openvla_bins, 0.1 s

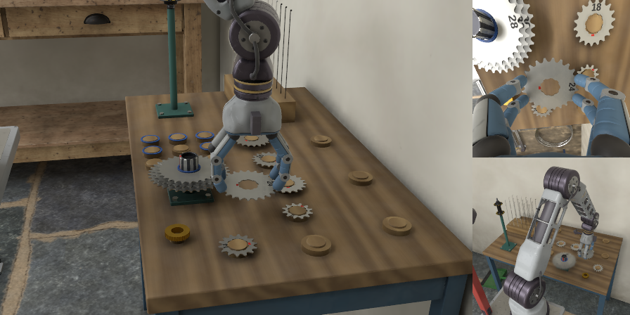R 23 34 963, -2 89 45, 99 -3 10, 75, tips 19 -46 147, 18 45 147, -18 44 147, -18 -48 147. Base. Camera 519, 1 -91 -42

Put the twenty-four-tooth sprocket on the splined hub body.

111 117 138 129 127 126 122 128 128 128 128 128 128 128 128 128 128 128 128 128 128 128
